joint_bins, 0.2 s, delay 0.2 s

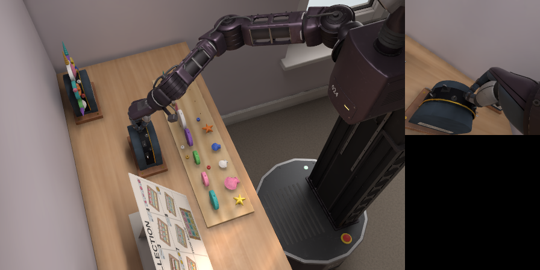R joints 67 39 -72 77 36 -62 57, 655 -218 174, 11 -4 -99, 97 -20 11, 0, tips 14 36 104, 15 45 105, 5 38 53, -9 36 47, -18 35 43. Torso joints 696. Base. Camera 714 504 1215, -19 -51 -84, -94 35 0

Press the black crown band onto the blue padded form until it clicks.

125 126 128 124 126 132 128 0 128 128 128 128 128 128 128 128 128 128 128 128 128 128 128 128 128 128 128
